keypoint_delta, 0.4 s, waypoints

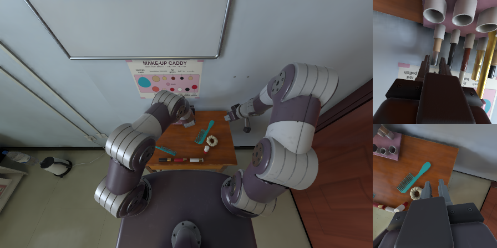R 241 632 451, -20 89 40, 91 1 42, 21. L -9 686 584, -8 49 87, -100 1 -10, 26. Base. Head 0 57. Camera 1551, 0 84 54, 100 0 0

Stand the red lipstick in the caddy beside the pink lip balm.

R500500500 L503492489503500501494500500 E501500
